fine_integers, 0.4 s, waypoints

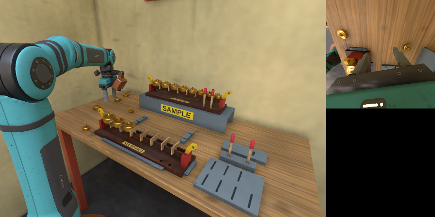R 375 472 131, 0 -1 -100, 75 66 0, 68. Base. Camera 147 -459 479, 48 78 -41, 85 -52 1
37497,47218,13091,12846,28582,-124,6848,0,0,0

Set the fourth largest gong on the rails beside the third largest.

33120,64101,7788,10031,29772,-10,6848,1,1,0
